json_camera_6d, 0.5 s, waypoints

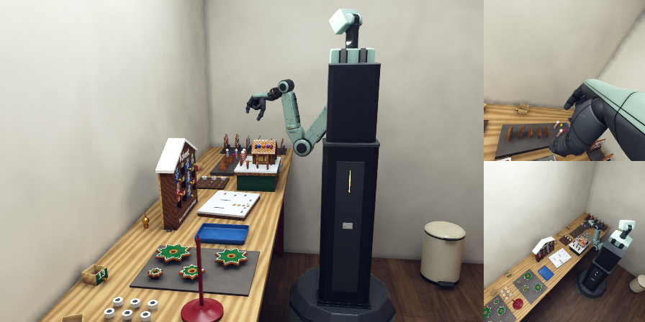R 66 -269 2408, -35 86 38, -66 -51 55, 47, tips 19 11 149, 20 101 150, 8 52 89, -13 48 80. Base. Camera 1611, -2 -96 -28
{"arm": {"position": [0.066, -0.269, 2.408], "rotation": [-0.668, 0.061, -0.741, -0.659, -0.512, 0.551], "gripper": 0.047, "thumb": [0.019, 0.011, 0.149], "index": [0.020, 0.101, 0.150], "middle": [0.008, 0.052, 0.089], "ring": [-0.013, 0.048, 0.080]}, "base": [0.000, 0.000, 0.000]}

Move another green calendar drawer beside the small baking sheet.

{"arm": {"position": [0.066, -0.269, 2.407], "rotation": [-0.668, 0.062, -0.741, -0.658, -0.513, 0.551], "gripper": 0.047, "thumb": [0.019, 0.011, 0.149], "index": [0.019, 0.101, 0.150], "middle": [0.008, 0.052, 0.089], "ring": [-0.013, 0.048, 0.079]}, "base": [0.031, 0.000, 0.004]}
